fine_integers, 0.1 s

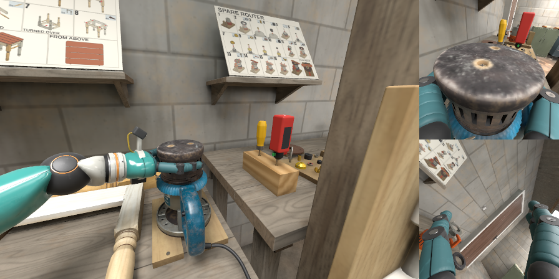R 462 -519 1156, 89 -20 41, -45 -47 76, 126, tips 0 -75 146, 12 74 147, -12 74 147. L 584 74 875, 63 -76 -16, -76 -65 5, 101, tips 0 59 146, 12 -58 146, -12 -60 147. Base. Head 1 16. Camera 199 1 1044, 96 1 -28, 1 -100 0
46151,-51942,115595,12387,4943,16963,12610,0,-7493,14557,1152,7366,14673,-1151,7366,14673,58396,7425,87539,18590,-8147,15523,10076,0,5870,14586,1152,-5836,14646,-1151,-5995,14683,0,0,0,135,2856

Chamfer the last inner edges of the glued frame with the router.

46135,-51936,115670,12380,4936,16967,12610,0,-7487,14560,1152,7360,14675,-1151,7360,14675,58392,7627,87136,18742,-8035,15265,8606,0,2565,14530,1151,-3155,14773,-1152,-3263,14785,-15,-3,0,140,2857
